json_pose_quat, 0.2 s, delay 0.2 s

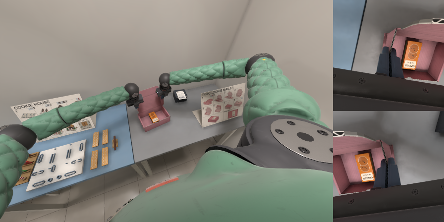R 730 -336 193, 25 1 -97, 4 -100 0, 2. L 731 -117 195, 25 -3 -97, -8 -100 1, 2. Base. Head -29 50. Camera 131 -42 828, 55 -31 -77, -49 -87 0
{"right": {"position": [0.730, -0.336, 0.193], "rotation": [0.004, -0.992, -0.018, -0.129], "gripper": 0.002}, "left": {"position": [0.731, -0.117, 0.195], "rotation": [0.008, 0.991, -0.042, 0.125], "gripper": 0.002}, "base": [0.000, 0.000, 0.000], "head": [-0.507, 0.874]}

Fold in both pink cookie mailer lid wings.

{"right": {"position": [0.716, -0.328, 0.186], "rotation": [-0.009, -0.981, 0.055, -0.184], "gripper": 0.000}, "left": {"position": [0.717, -0.123, 0.186], "rotation": [-0.006, 0.982, 0.032, 0.184], "gripper": 0.000}}
